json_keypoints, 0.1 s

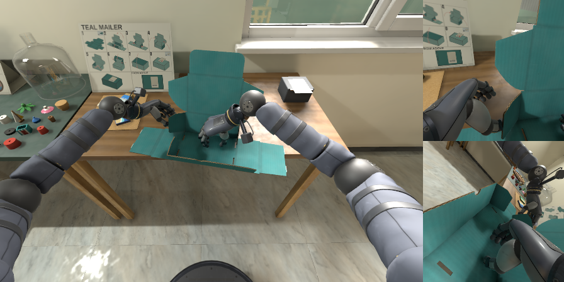R 554 -11 798, 15 0 -99, 3 100 1, 38, tips 15 20 125, 21 73 125, 4 72 125, -13 73 122, -27 75 109. L 667 162 818, -1 -66 -75, -100 1 0, 55, tips 15 -12 124, 21 -82 125, 4 -83 126, -13 -82 121, -28 -85 109. Base. Head 0 49. Camera 127 -1 1300, 66 0 -75, 0 -100 0
{"right": {"points": [536.4, -10.8, 917.0, 553.1, -39.3, 798.1, 554.7, 18.3, 798.5], "thumb": [15.2, 19.9, 124.5], "index": [21.1, 72.7, 125.0], "middle": [3.6, 72.3, 125.4], "ring": [-12.8, 73.0, 121.9], "little": [-27.2, 74.9, 109.5]}, "left": {"points": [668.2, 240.7, 908.7, 629.6, 162.4, 818.2, 704.7, 161.3, 818.3], "thumb": [15.3, -12.3, 124.3], "index": [21.2, -81.9, 125.1], "middle": [4.2, -82.8, 125.6], "ring": [-12.6, -82.5, 121.3], "little": [-27.9, -84.6, 109.3]}, "base": [0.0, 0.0, 0.000], "head": [0.000, 0.851]}

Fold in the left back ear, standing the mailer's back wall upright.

{"right": {"points": [536.5, -9.0, 910.1, 552.6, -39.8, 791.2, 554.3, 21.0, 791.3], "thumb": [15.2, 22.4, 124.5], "index": [21.9, 82.2, 126.5], "middle": [3.6, 72.2, 125.3], "ring": [-12.8, 73.1, 121.9], "little": [-27.6, 74.4, 109.4]}, "left": {"points": [645.0, 239.0, 901.4, 604.8, 149.9, 821.9, 681.8, 148.7, 821.5], "thumb": [15.3, -10.3, 124.3], "index": [21.1, -82.1, 125.1], "middle": [4.2, -82.9, 125.5], "ring": [-12.6, -82.1, 121.3], "little": [-27.8, -84.7, 109.3]}}
